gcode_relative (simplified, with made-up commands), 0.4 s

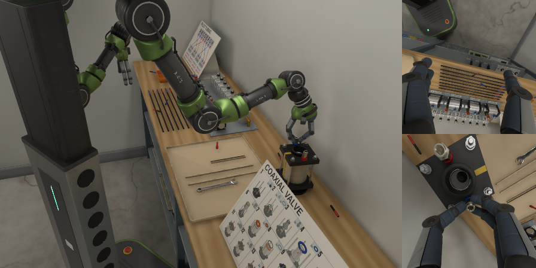R 546 -515 1055, -9 3 -100, -46 89 7, 6, tips 0 -12 144, 12 11 146, -12 10 146. L 414 320 1123, 0 0 -100, 42 91 0, 126, tips 0 75 145, 12 -74 147, -12 -74 147. Base. Camera -518 -900 1780, 65 52 -55, 63 -78 1

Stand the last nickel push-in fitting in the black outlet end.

T1 G91 G1 X-0.3 Y0.2 Z-0.2 A0.0 B0.0 C-12.5 S0.0
